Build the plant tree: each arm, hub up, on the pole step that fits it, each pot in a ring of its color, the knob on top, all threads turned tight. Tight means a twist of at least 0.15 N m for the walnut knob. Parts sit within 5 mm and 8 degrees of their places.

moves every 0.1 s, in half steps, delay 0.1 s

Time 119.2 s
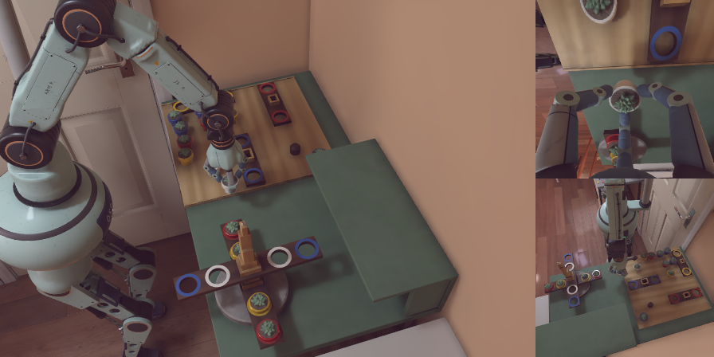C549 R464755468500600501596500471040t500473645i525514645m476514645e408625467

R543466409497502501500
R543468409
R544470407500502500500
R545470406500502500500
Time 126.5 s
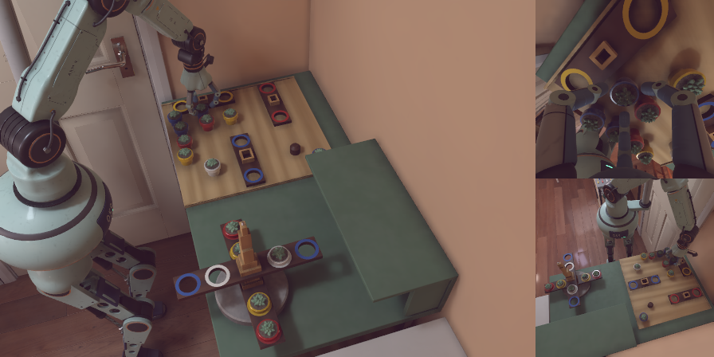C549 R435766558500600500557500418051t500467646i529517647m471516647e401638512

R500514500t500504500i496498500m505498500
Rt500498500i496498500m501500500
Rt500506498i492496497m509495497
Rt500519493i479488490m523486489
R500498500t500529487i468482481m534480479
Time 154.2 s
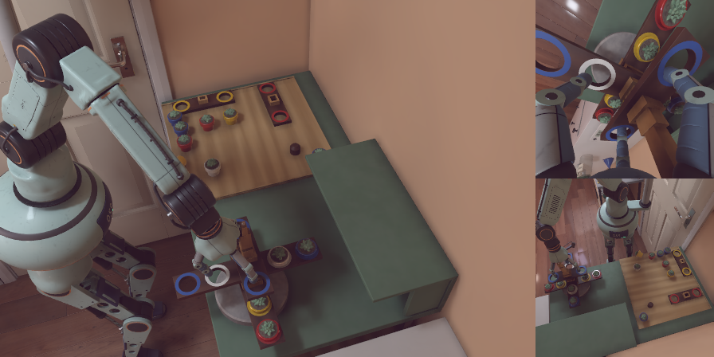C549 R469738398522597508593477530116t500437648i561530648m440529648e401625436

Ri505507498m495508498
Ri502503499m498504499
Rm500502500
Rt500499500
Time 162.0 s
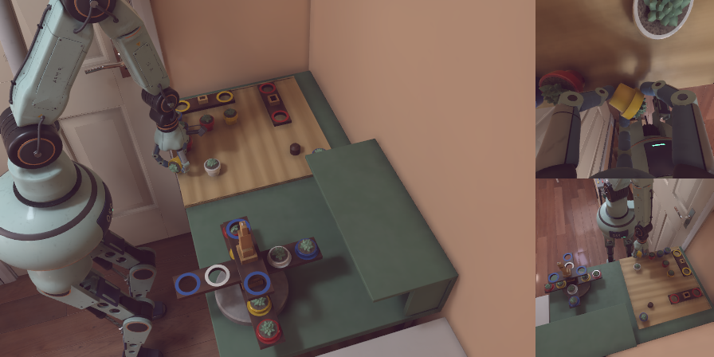C549 R422771503500600500460500409044t500476645i529516646m471516646e402625487

R506500502
R511500502m516492495
R512500503
R513498506t500509497
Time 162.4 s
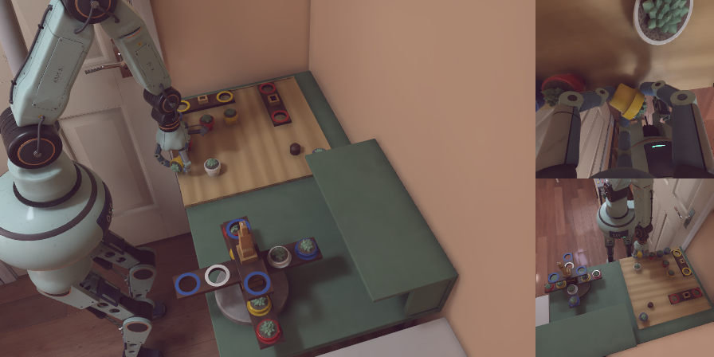C549 R423771503500600500459500409044t500477645i529516646m472516646e403626487

R515498507
R517496506
R517496506
R516496505
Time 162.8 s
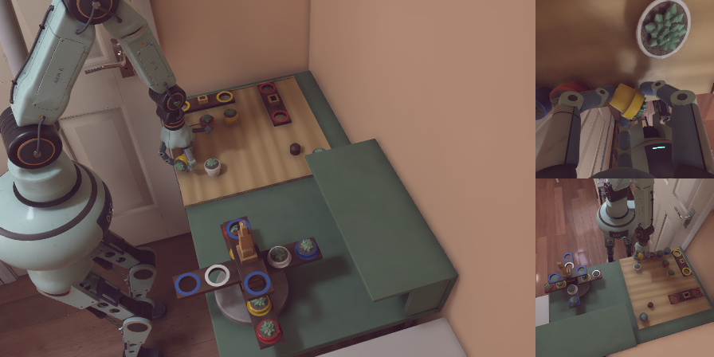C549 R427771504500600500460500409044t500476645i530516646m472516646e403626487

R510498504
R503498502
hold
hold
hold
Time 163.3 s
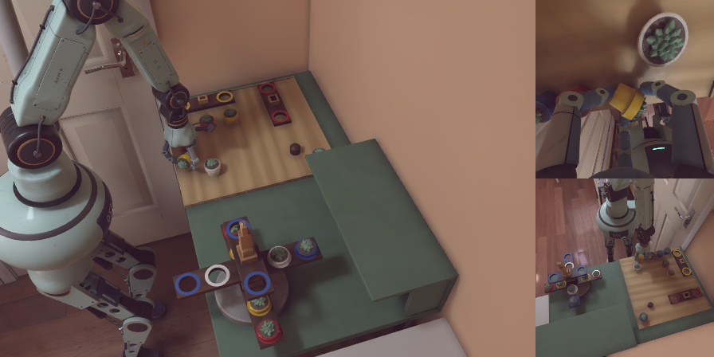C549 R428770505500600500460500409044t500476645i530516646m472516646e404626487

R502486504
R506470509
R524464525497492501500
R544470542494484501500
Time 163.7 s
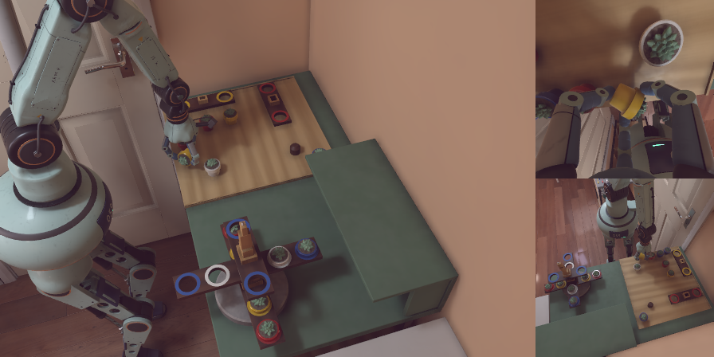C549 R429766506500600500460500408044t500476645i530516646m472516646e401624486

R568484550494478501500
R580502549494476501500
R586514543493476500500
R590520538493474500500
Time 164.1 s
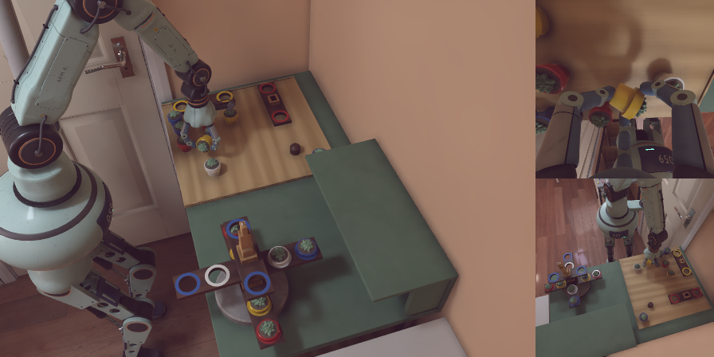C549 R445764517499600495476495403044t500476645i530516646m472516646e404628491

R586522533494476501500
R576522527496482500500
R556518519498490499500
R536514514
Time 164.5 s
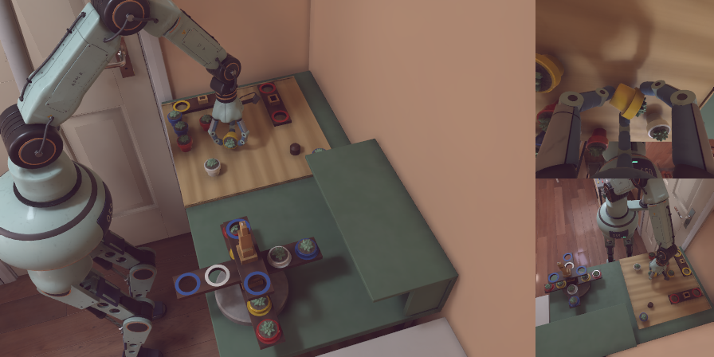C549 R462769523499600491491491401044t500476645i530516646m472516646e414640497

R519512507
R508512503
R500510500
R498506499t500507497i488494496m512494496
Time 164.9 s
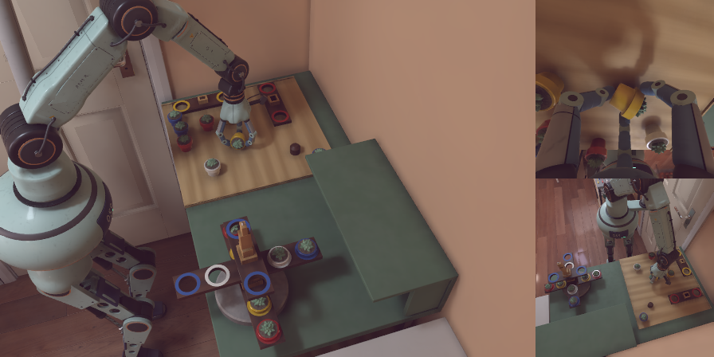C549 R466771525500600491492491401044t500476645i530516646m472516646e418644499

R500502500t500502499i496498499m504498499
Rt500499500i501501500m499501500
Rt500497500i503502500m497502500
Rt500495500i504502500m496502500
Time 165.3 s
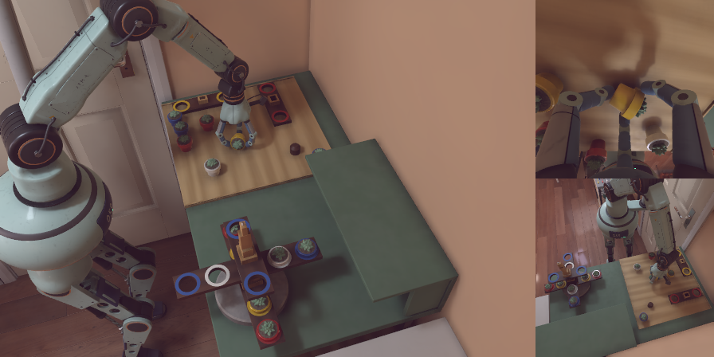C549 R466772525500600491492491401048t500475646i532517646m470517646e418644499

Rt500485500i509506500m491505500
Rt500486501m495503501
Ri503503501
Ri498500500
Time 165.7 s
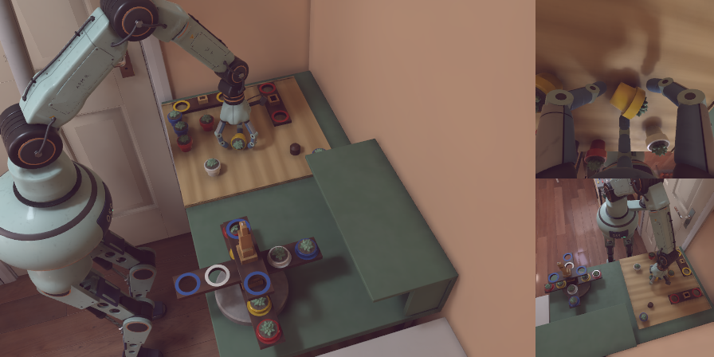C549 R466772525500600491492491401068t500461646i539521646m464520647e418644499

Ri496499500
Ri497499500
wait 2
R500486500
R500468500t500505500i496498500m505498499
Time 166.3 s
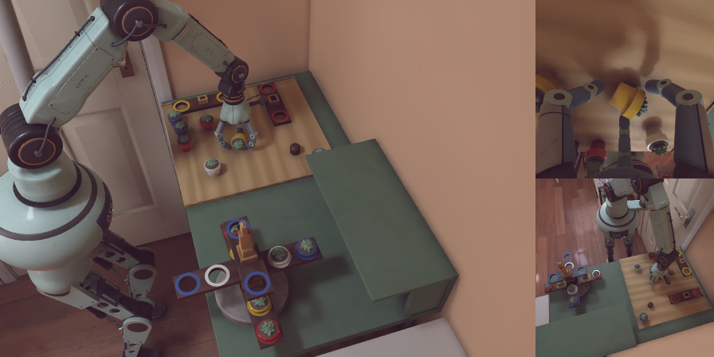C549 R466772525500600491492491401066t500459647i536521646m464520647e418644499

R498448499500498500500
R496438495500494500500t500501500i499499500m502499500
R489442484502484501500t500504499i494496499m506497499
R478456467503476502500t500501500i500499500m500500501
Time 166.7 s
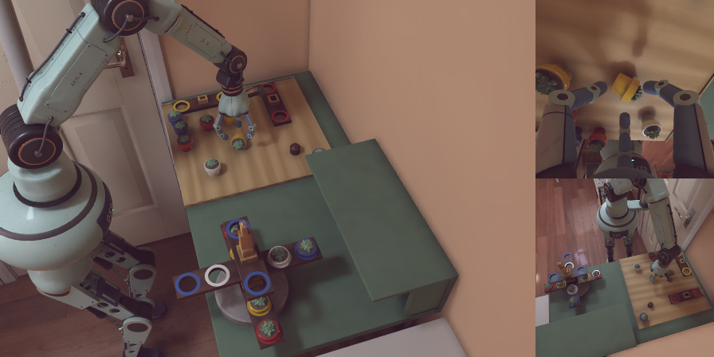C549 R465760524501600491496491400059t500463647i533519646m468519646e412636495

R469474452505470503500t500505499i494497499m505497499
R462486440505468503500t500499500i501501500m499500500
R460498439505468503500
R460504437503468502500t500498501i502501501
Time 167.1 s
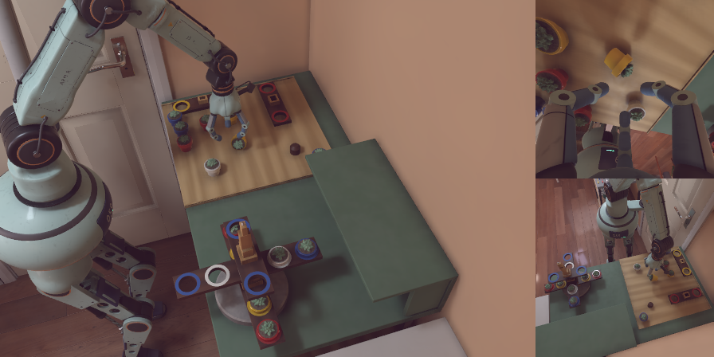C549 R458755513500600495518495402053t500465646i530517646m470517646e406628486

R459510438504468500500
R461512442504468500500
R468512454503474502500
R478510467502482501500
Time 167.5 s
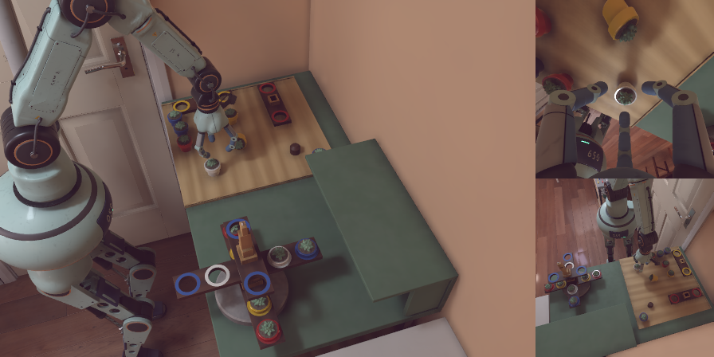C549 R450757502500600499539499408056t500464647i531518647m469517646e403624481

R487506483
R496502495500498500500
hold
hold
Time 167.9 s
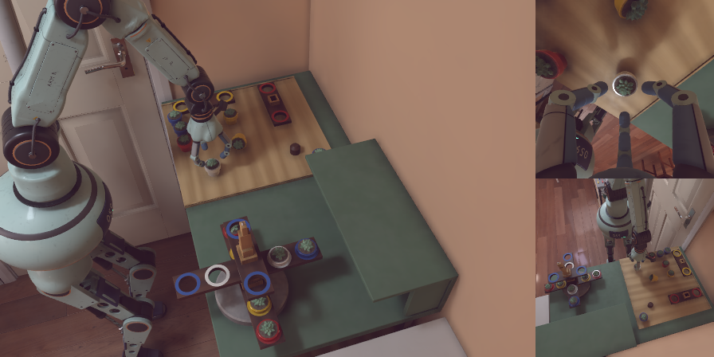C549 R447758497500600500546500411056t500464647i531518647m469517646e403623479

hold
R502510501
R503524499
R503536499
R502540501t500505500i495497500m505498501
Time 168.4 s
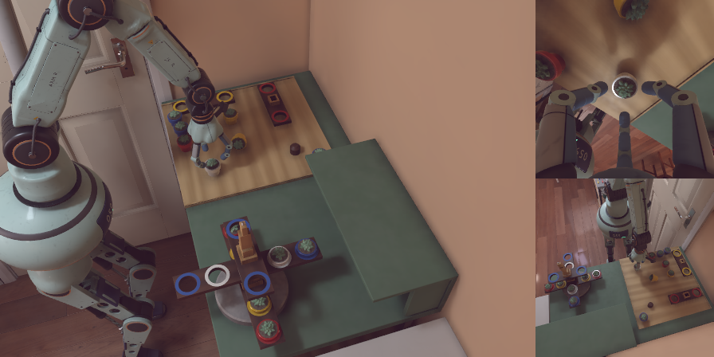C549 R447761497500600500546500411056t500464647i531518647m469517646e405625480

R500534500m508496501
R500526500t500505500i495497500m504498500
R500514500t500505500i495497500m505497500
Rt500505498i494496498m507496497
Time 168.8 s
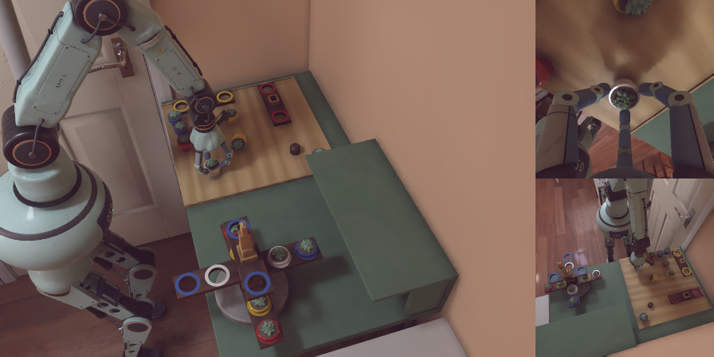C549 R448768497500600500546500411046t500469647i527515647m474515647e410629482

Rt500516494i481489491m521488490
Rt500525488i470483482m532481481
R500498500i469483482
R500484500500498500500i470484483
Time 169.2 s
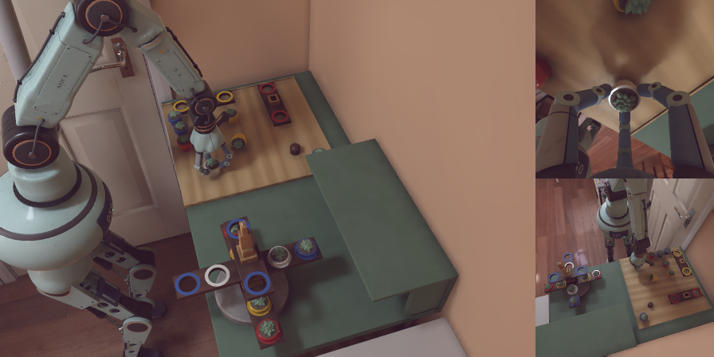C549 R448769497500600500546500411041t500471646i525514646m476514646e410629482

R499468494500494500500t500524489i470483482
R495454473500486500500i469483482m531482481
R493448451500476500500m532482481
R493450429500470500500
